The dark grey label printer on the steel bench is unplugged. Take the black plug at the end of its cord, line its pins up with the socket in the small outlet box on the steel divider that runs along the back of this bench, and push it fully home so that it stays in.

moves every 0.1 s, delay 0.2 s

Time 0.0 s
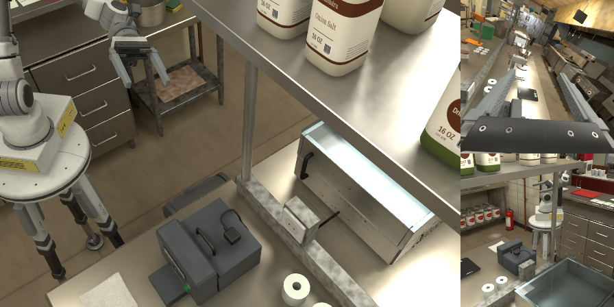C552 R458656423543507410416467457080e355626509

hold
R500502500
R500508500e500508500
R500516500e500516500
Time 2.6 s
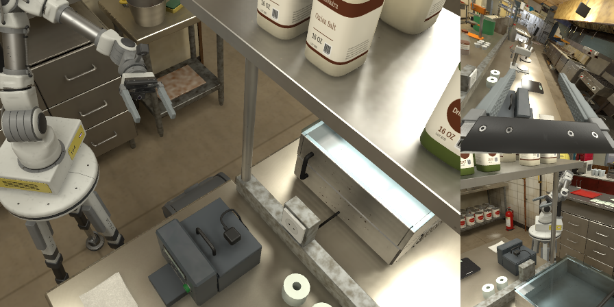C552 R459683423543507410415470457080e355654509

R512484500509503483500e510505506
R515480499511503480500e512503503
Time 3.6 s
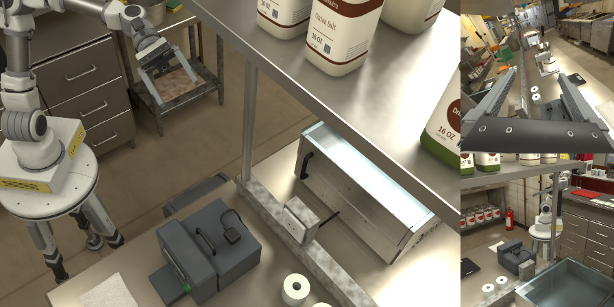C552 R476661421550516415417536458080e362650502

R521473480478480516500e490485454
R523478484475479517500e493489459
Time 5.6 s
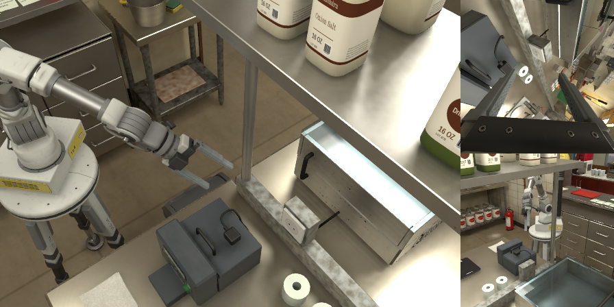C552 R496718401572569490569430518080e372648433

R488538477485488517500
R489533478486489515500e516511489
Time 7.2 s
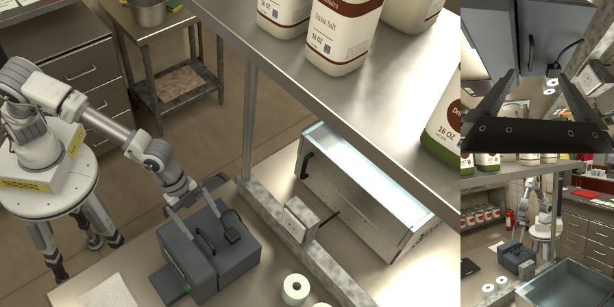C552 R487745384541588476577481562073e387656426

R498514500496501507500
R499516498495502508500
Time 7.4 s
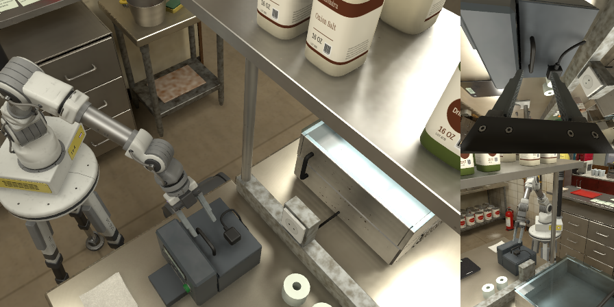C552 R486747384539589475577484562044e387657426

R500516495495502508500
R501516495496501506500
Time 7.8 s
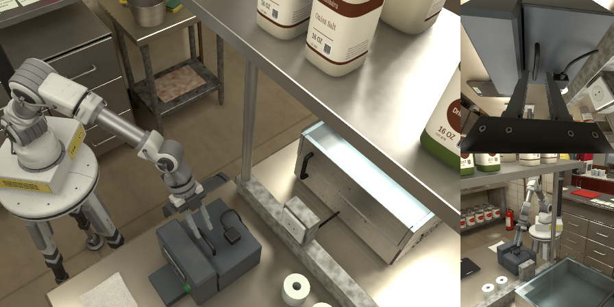C552 R486753383528591469579496561028e393659428

R504511497499500501500
R502507496
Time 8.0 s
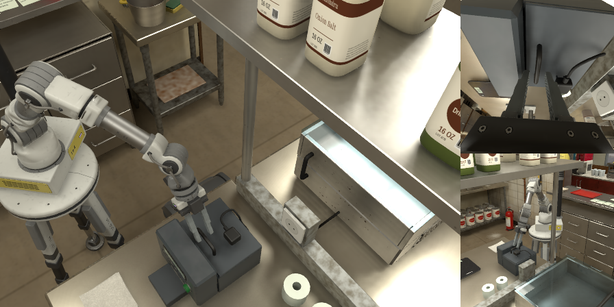C552 R486756382526591467580499560028e396661428

hold
R500500500
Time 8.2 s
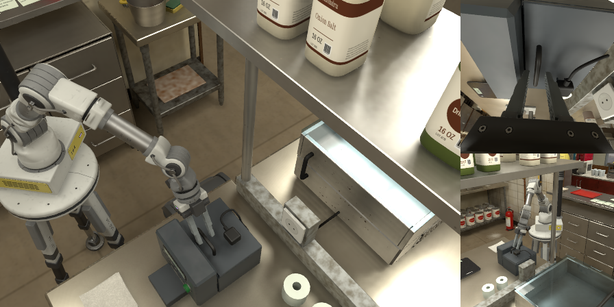C552 R487758381526591467580500560028e398662427

hold
hold
R503500502
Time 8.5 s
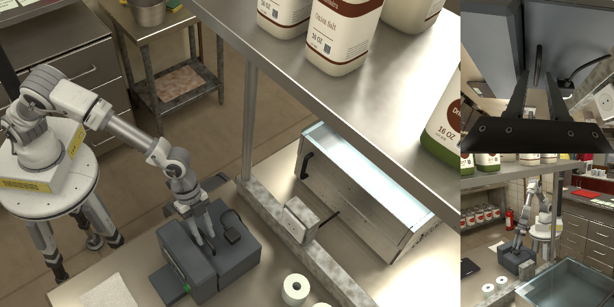C552 R487758381526591467580500560028e398663427

R506500505
R510500508
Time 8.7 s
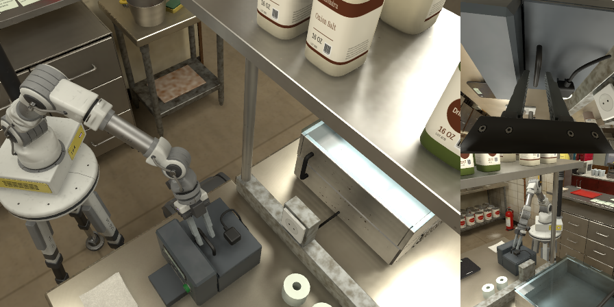C552 R487758381526591467580500560028e398663427

R513500510
R516500512
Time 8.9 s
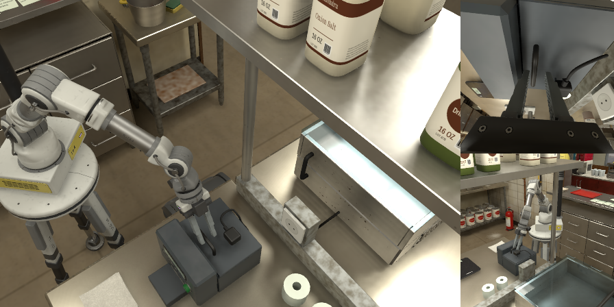C552 R489758382526591467580500560028e399663427

R520500516
R518500515
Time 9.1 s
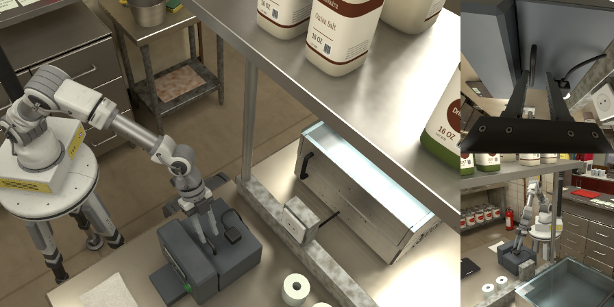C552 R490758383525591466580501560029e400664428

R516500513
R513501511
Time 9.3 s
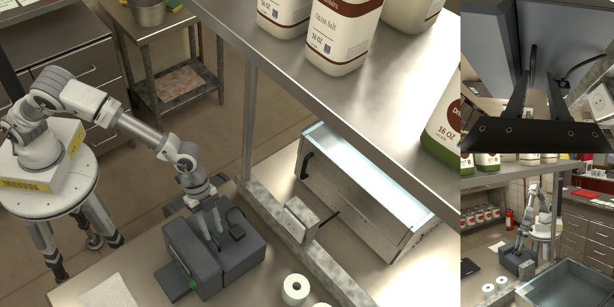C552 R493758385525591466580501560029e402665429

R509500508
R507500506
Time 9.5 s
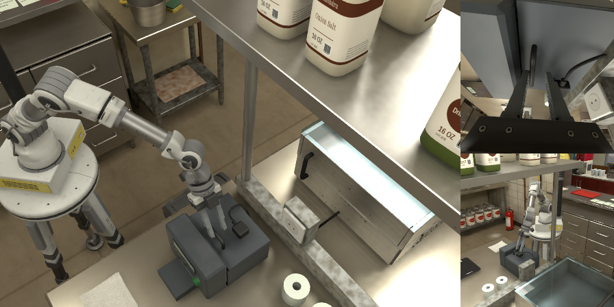C552 R496758387525591466580501560029e404666430

hold
hold
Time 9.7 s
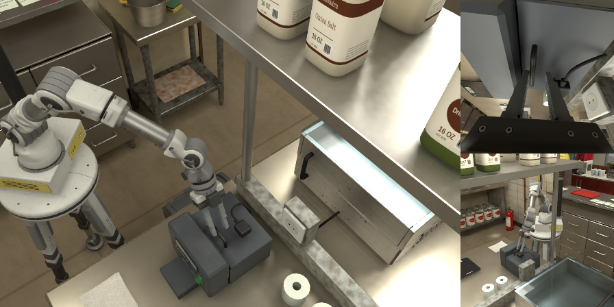C552 R497758388525591466580500560028e405667430

hold
R500496503
R498491504
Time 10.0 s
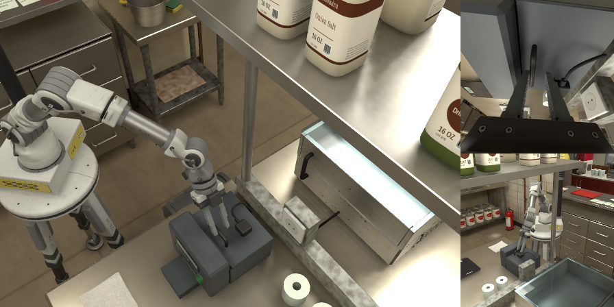C552 R497758388525591466580500560028e405667430

R494482506e489490500
R493476507501500499512
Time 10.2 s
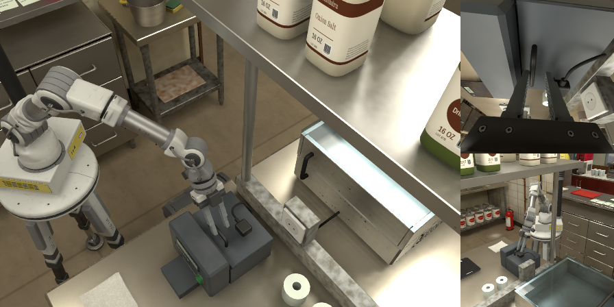C552 R497757388525591466580500560028e405667430

R501475507502499497500
R513478508504498494525
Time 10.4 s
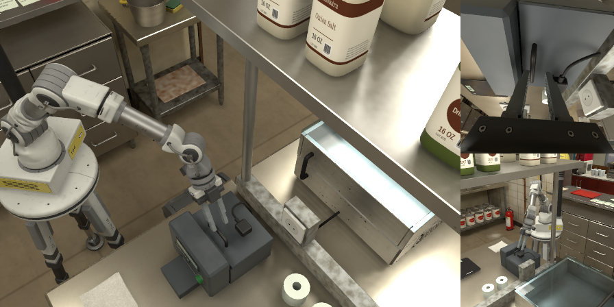C552 R496753390526591467580500560028e403665431

R522483508505498491500
R524487506506498490504
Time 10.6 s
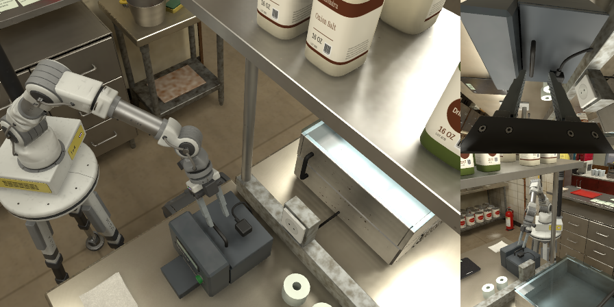C552 R496748392528590468579496561047e400662431

R520492505504498493500
R514496503503498495500
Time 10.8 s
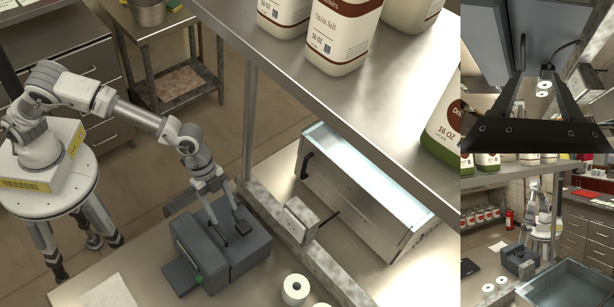C552 R501745393535589472578489562058e400662430

hold
hold
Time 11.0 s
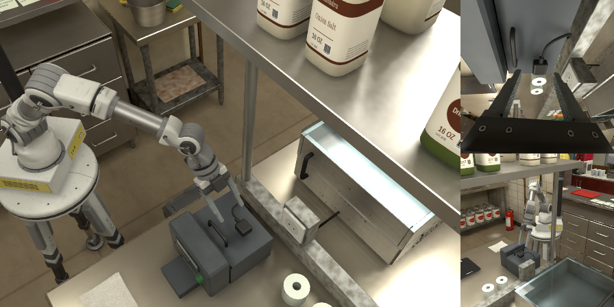C552 R505744394539589475576484562058e400663429

hold
hold
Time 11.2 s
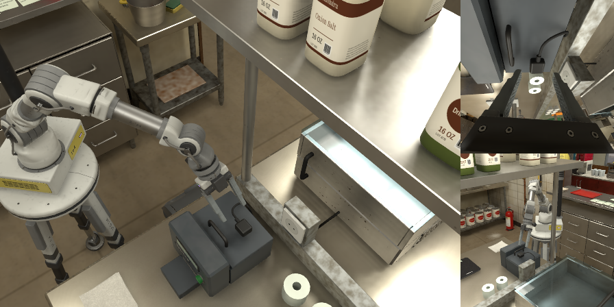C552 R506743394541588476576482563058e400664428

hold
R502503499
R505508498500501500500
R508516496499502500500
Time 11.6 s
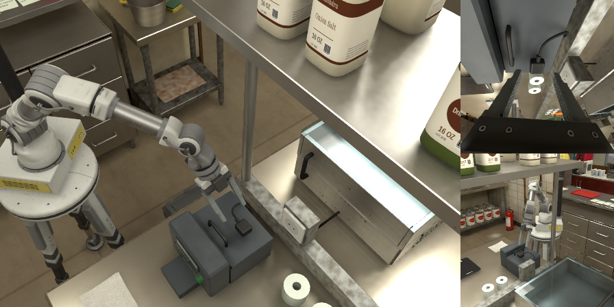C552 R506744394541588476576482563058e400663428

R510520495499503500500
R510521494
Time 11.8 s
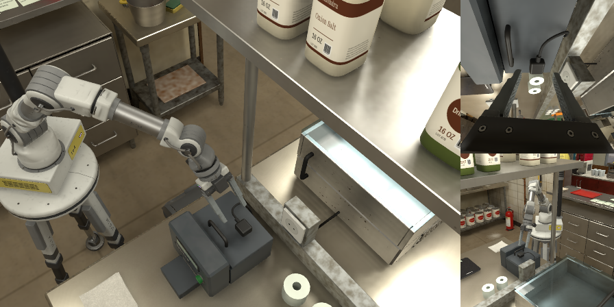C552 R507745394540588476576482562058e401664428

R509519494
R506515495
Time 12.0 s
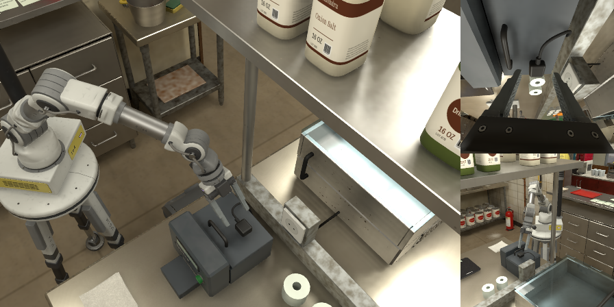C552 R508749393540588474577483561058e404667428

R505511498
R503506499
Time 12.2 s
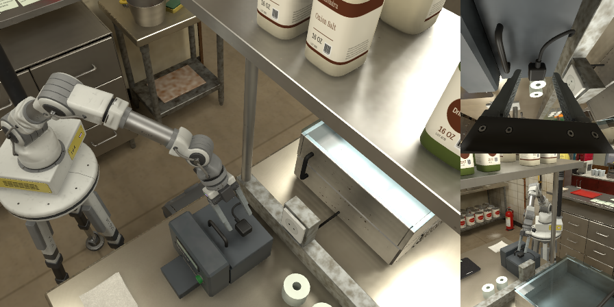C552 R510753391540588474578483560058e406669427

hold
hold
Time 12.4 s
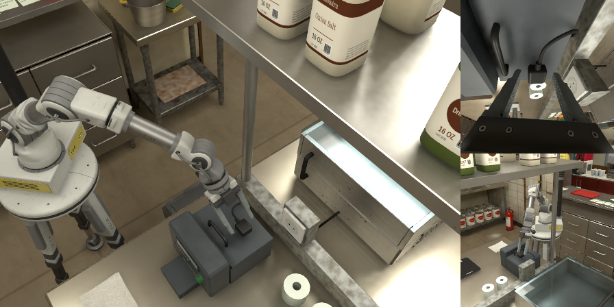C552 R511755391540588474578483560058e408671427

R500500500500501500460
R500500500500501500460
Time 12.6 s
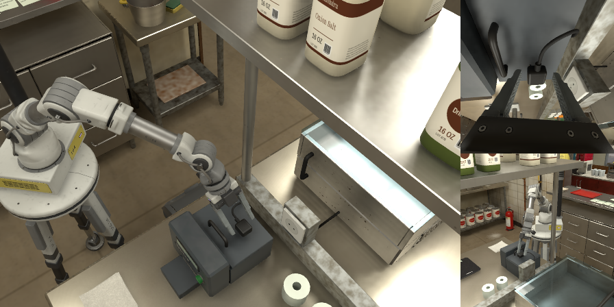C552 R512756391540588474578483561058e408671426

R500500500500500500460
R499500500500500500462
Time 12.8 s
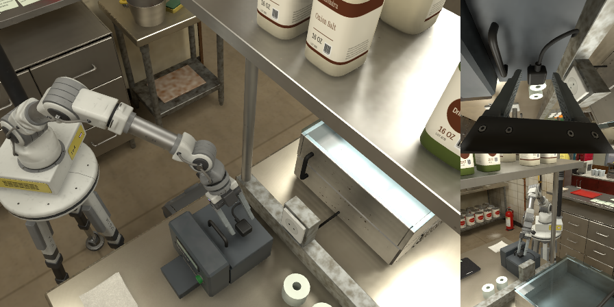C552 R512756391540588474578483560049e408671427

R499499500
R500496500
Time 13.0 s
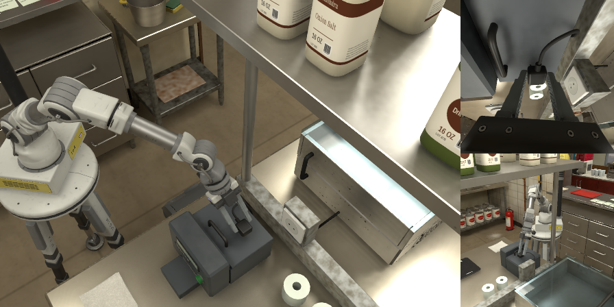C552 R512756391540588474578483560037e408671427

R500493500
R500491500
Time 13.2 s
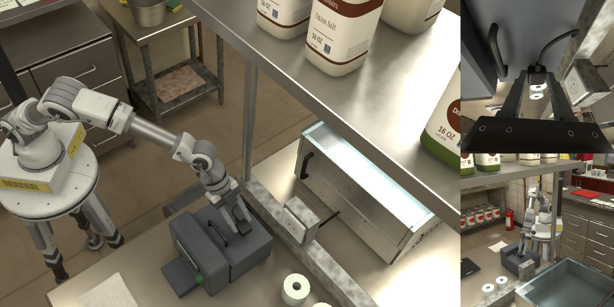C552 R512756391540588474578483560037e408671427

R500491500
R501494500
